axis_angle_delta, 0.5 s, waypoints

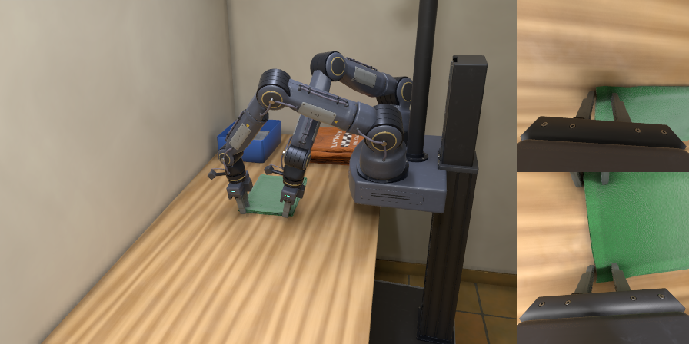R 369 181 17, 22 -13 -97, 6 -99 14, 32. L 522 196 16, -10 -15 -98, 5 -99 14, 32. Base. Camera -51 1522 809, 33 -85 -41, -94 -34 -5

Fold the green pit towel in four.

right position: 0.0 -0.6 -0.2; rotation: -0.99 -0.12 0.00 2.3; gripper: 2.2
left position: -0.1 -0.5 -0.2; rotation: -0.99 -0.14 -0.03 2.6; gripper: 2.2
base: 0.1 0.0 0.0
